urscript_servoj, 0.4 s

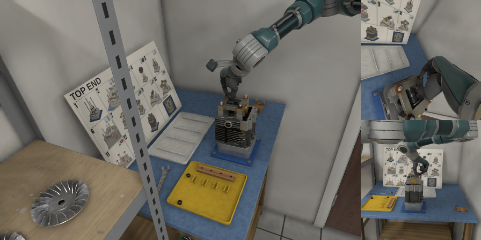R joints 90 54 -107 113 46 -91 117, 533 -252 1000, 3 -4 -100, 62 -78 5, 1, tips 17 34 106, 19 57 108, 7 45 63, -10 42 56, -22 42 51. Torso joints 785. Base. Camera 307 493 1443, 41 -72 -57, -90 -43 -10
servoj([1.5708, 0.9338, -1.8683, 1.9718, 0.8083, -1.5966, 2.0342])
rq_move(251)
set_thumb([0.017, 0.034, 0.106])
set_index([0.019, 0.057, 0.108])
set_middle([0.007, 0.045, 0.063])
set_ring([-0.010, 0.042, 0.056])
set_little([-0.022, 0.042, 0.051])
set_torso([0.785])
set_base([0.000, 0.000, 0.0000])

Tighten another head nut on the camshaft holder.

servoj([1.5712, 0.8739, -1.8639, 1.9135, 0.8820, -1.6931, 2.1604])
rq_move(255)
set_thumb([0.018, 0.044, 0.101])
set_index([0.020, 0.048, 0.103])
set_ring([-0.011, 0.042, 0.056])
set_little([-0.021, 0.041, 0.052])
set_base([0.000, 0.000, -0.0001])
